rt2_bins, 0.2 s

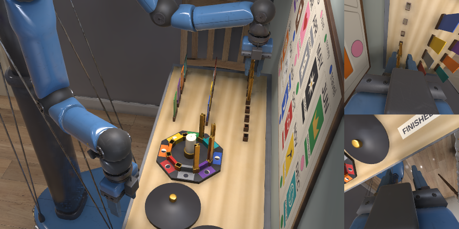R 310 -410 115, 0 0 -100, -34 -94 0, 54. L 615 140 169, 0 0 -100, -100 -1 0, 28. Base. Camera 544 -963 989, -13 71 -69, 98 18 0

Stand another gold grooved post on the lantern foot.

0 128 128 128 128 128 128 108 131 136 118 128 128 126 178 128 128 128
